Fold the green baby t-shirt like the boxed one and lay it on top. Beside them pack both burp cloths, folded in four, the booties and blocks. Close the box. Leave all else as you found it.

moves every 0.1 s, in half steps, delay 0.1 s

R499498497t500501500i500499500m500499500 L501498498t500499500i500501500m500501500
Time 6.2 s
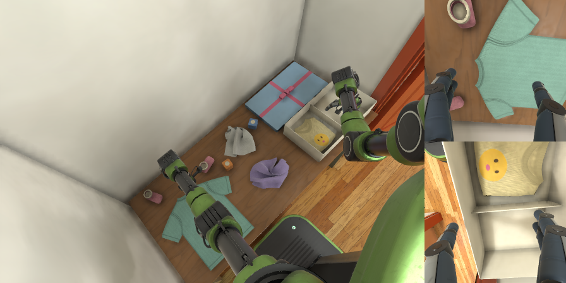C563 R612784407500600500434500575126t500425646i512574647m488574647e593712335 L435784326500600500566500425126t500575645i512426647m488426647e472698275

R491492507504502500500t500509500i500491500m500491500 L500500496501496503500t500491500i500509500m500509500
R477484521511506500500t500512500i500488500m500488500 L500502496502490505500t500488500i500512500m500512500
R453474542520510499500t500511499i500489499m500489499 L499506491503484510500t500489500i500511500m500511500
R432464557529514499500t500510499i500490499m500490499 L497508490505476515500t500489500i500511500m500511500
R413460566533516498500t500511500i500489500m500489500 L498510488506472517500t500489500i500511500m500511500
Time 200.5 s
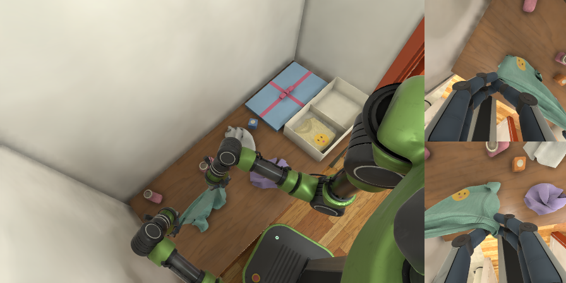C563 R471751319500600500581500558000t500495646i512506648m488504647e560715296 L428751281500600500528500596000t500501645i512496646m488499646e488713214

R547574448 L548574446
R546576449 L547576448
R546578452 L546576449
R546578452 L544578451
R547578450 L544578451
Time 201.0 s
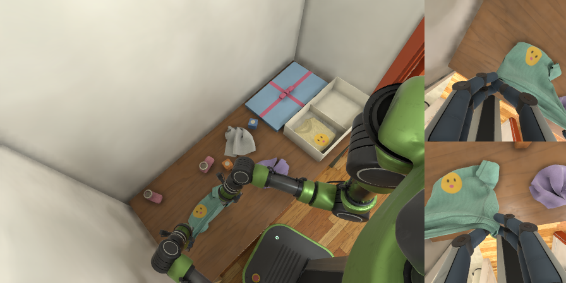C563 R480767308500600500581500558000t500495646i512506648m488504647e575714291 L437767270500600500528500596000t500501645i512496646m488499646e501715203

R546576449 L546576449
R546574449 L548574449
R548574449 L548574449
R550572447 L550572447
R551572446 L549572444
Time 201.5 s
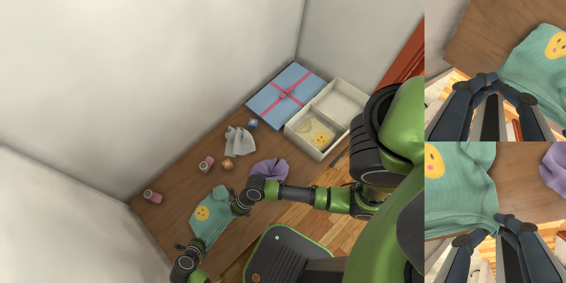C563 R490784298500600500581500558000t500495646i512506648m488504647e586712290 L447784259500600500528500596000t500501645i512496646m488499646e512714196

R551570446 L550570443
R551568446 L551568446
R548564449 L548562449
R544558451 L543556452
R537546460 L536546459
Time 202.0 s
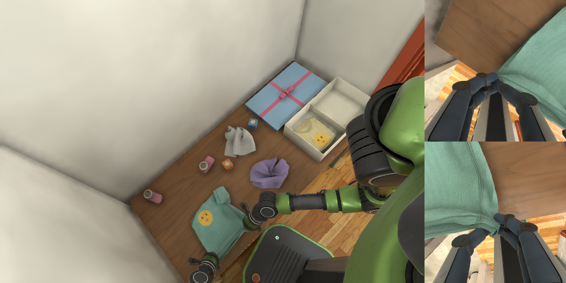C563 R500799286500600500581500558000t500495646i512506648m488504647e594709294 L457798248500600500528500596000t500501645i512496646m488499646e521712192

R527534470 L527534470
R516520482 L516522482
hold
L502502497
hold
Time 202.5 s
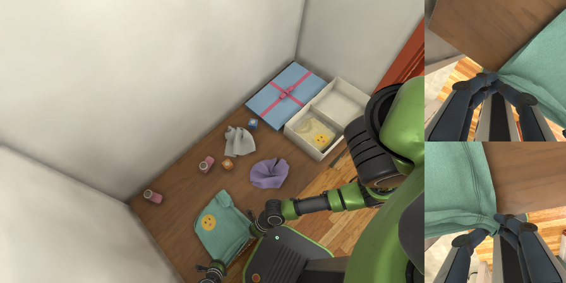C563 R505805281500600500581500558000t500495646i512506648m488504647e595709299 L462804243500600499528500596000t500501645i512496646m488499646e526711191

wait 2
R494482508 L494484508
R485464516 L485464516
R474440528 L473440530
R468426536 L465426536
R462416544 L459416544
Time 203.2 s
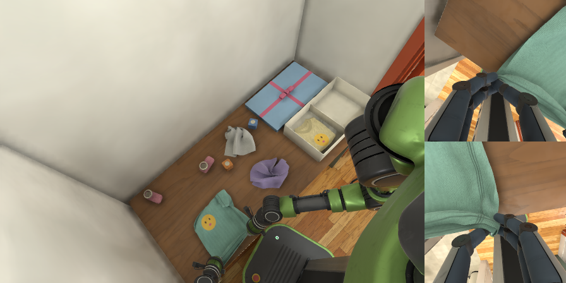C563 R502798284500600500581501558000t500495646i512506648m488504647e596709297 L459798246500600499528501596000t500501645i512496646m488499646e525711190

R457414548 L457416548
R454416551 L456416549
R453418552 L454418551
R453420552 L453420552
R453420552 L453420552
